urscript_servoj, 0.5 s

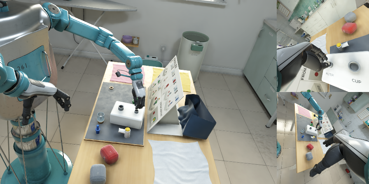R joints 66 55 -28 111 97 -94 -15, 426 -250 407, 0 0 -100, 44 90 0, 96, tips 15 -12 123, 21 106 124, 4 106 125. L joints 55 46 -61 85 70 -50 -10, 552 235 132, 0 0 -100, -77 64 0, 6, tips 16 -36 124, 24 -58 125, 7 -56 126. Torso joints 370. Camera 818 -625 871, -24 77 -59, 92 37 10
servoj([1.1439, 0.9664, -0.4854, 1.9295, 1.6997, -1.6475, -0.2548]) # right
rq_move(0) # right
set_thumb([0.015, -0.012, 0.123]) # right
set_index([0.021, 0.106, 0.124]) # right
set_middle([0.004, 0.106, 0.125]) # right
servoj([0.9644, 0.8070, -1.0616, 1.4823, 1.2168, -0.8656, -0.1661]) # left
rq_move(239) # left
set_thumb([0.016, -0.036, 0.124]) # left
set_index([0.024, -0.058, 0.125]) # left
set_middle([0.007, -0.056, 0.126]) # left
set_torso([0.370])

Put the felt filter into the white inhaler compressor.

servoj([0.9577, 0.8005, -1.0628, 1.4660, 1.2174, -0.8550, -0.1796]) # left
rq_move(255) # left
set_thumb([0.016, -0.044, 0.122]) # left
set_index([0.023, -0.054, 0.124]) # left
set_middle([0.007, -0.052, 0.124]) # left
